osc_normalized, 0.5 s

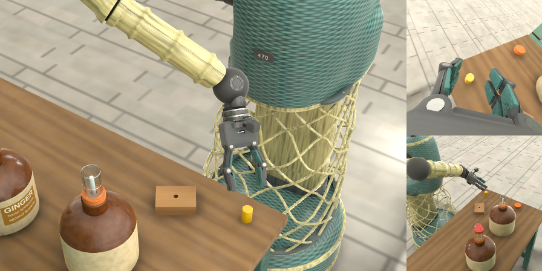R 554 141 871, 51 50 -70, 70 -71 0, 61. Camera 1518 570 1970, -64 -37 -67, -51 86 2

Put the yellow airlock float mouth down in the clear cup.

[0.093, 0.109, -0.273, 0.000, 0.000, 0.000, 0.17]
